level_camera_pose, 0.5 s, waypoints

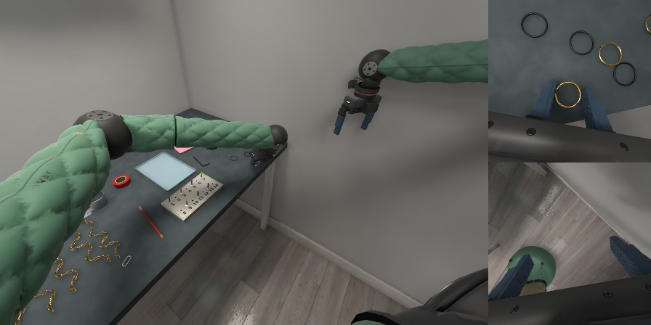R 390 351 622, 0 100 0, 96 0 30, 110. L 54 546 677, -27 87 42, 84 0 54, 37. Camera 562, 0 64 77, 100 0 0
R597588406500600500596500530110 L514637419473587542584500554037

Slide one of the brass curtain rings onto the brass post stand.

L513630420473587542584500554030
